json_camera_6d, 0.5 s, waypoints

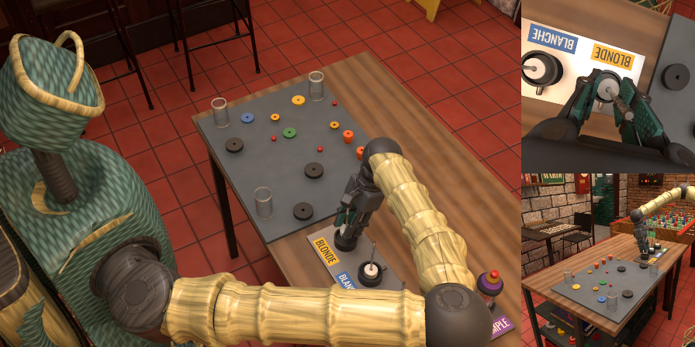R 218 129 1451, -23 73 64, -42 -67 61, 30. Base. Camera 2124, -7 -65 -76
{"arm": {"position": [0.218, 0.129, 1.451], "rotation": [-0.879, 0.130, -0.459, -0.419, -0.671, 0.612], "gripper": 0.030}, "base": [0.000, 0.000, 0.000]}

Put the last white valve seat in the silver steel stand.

{"arm": {"position": [0.219, 0.142, 1.466], "rotation": [-0.880, 0.133, -0.455, -0.418, -0.672, 0.611], "gripper": 0.020}, "base": [0.000, 0.000, 0.000]}
